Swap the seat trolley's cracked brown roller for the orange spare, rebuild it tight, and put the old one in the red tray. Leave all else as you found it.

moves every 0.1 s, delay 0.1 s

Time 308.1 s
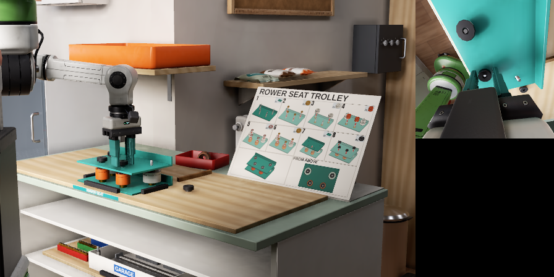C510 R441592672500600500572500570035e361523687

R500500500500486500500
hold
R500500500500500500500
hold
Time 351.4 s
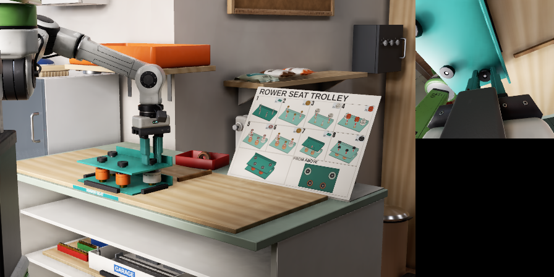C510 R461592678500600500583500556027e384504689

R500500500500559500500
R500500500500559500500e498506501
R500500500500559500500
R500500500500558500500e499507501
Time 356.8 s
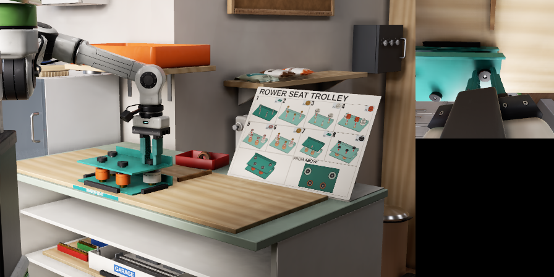C510 R461592678500600500585500448027e383509689

R500500500500558500500e500503500
R500500500500558500500
R500500500500558500500e497507501
R500500500500559500500e498506501
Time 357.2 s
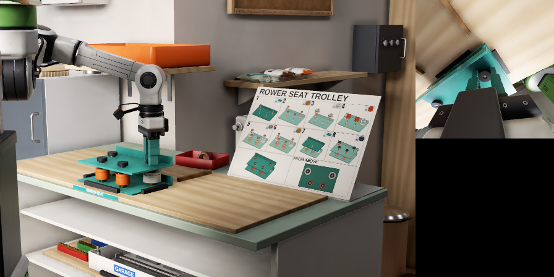C510 R461592678500600500537500407027e382511690

R500500500500559500500
R500500500500559500500e500503500
R500500500500558500500
R500500500500558500500e501503500
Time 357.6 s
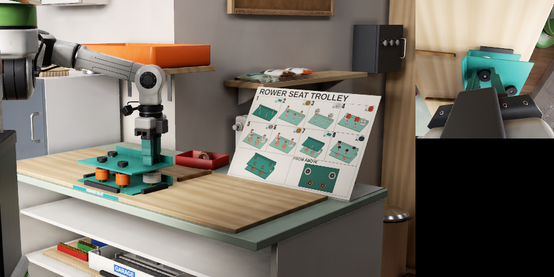C510 R461592678500600500446500416027e382513690

R500500500500559500500
R500500500500559500500e501504500
R500500500500559500500
R500500500500559500500e501502500
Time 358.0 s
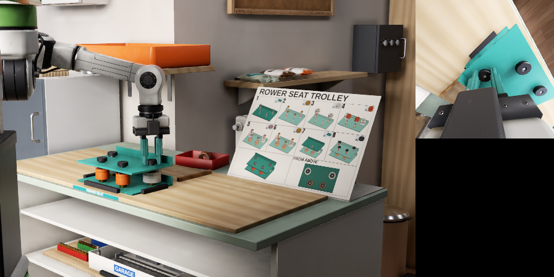C510 R461592678500600500401500484027e381515690

R500500500500558500500
R500500500500558500500e501501500
R500500500500559500500
R500500500500556500500
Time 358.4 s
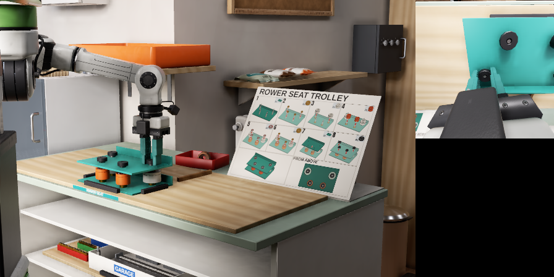C510 R461593678500600500422500562027e381516690

R500500500500536500500e501501500
R500500500500516500500
hold
hold
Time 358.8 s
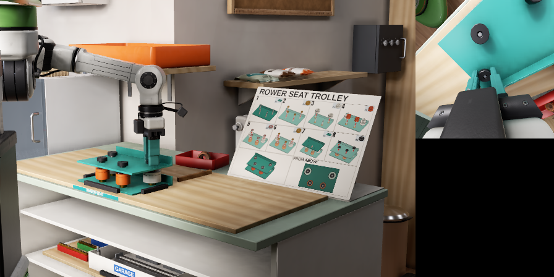C510 R461593678500600500462500592027e381517690

R500500500500502500515
hold
hold
hold
hold
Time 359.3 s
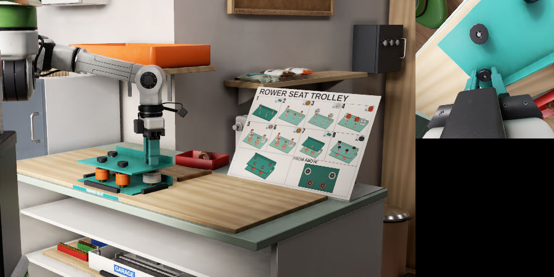C510 R461593678500600500463500593035e381517690

hold
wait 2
R500494499
R500486499501500500506
R500476496
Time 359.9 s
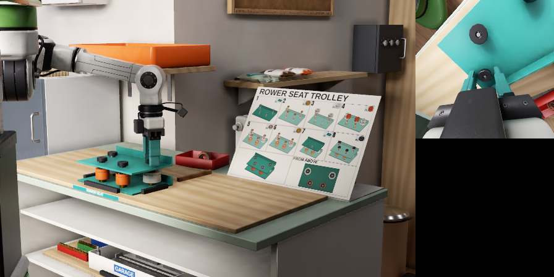C510 R461592678500600500464500593042e381516690

R500470491500500500519
R500467484e501479497
R501466479500500500521e502478497
R502466476e503479497
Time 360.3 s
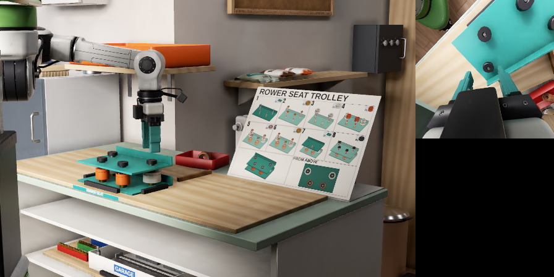C510 R461582676500600500464500593058e380510689

R501469476499500500510e505481496
R500476481
R500483488
R501491494
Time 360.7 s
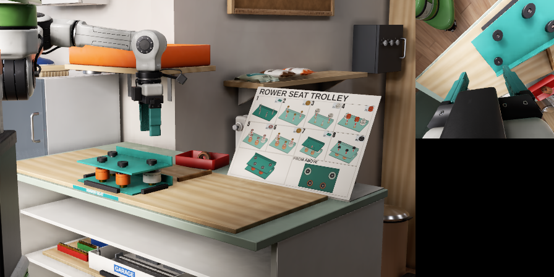C510 R461568665500600500464500593080e382502688

hold
hold
hold
hold
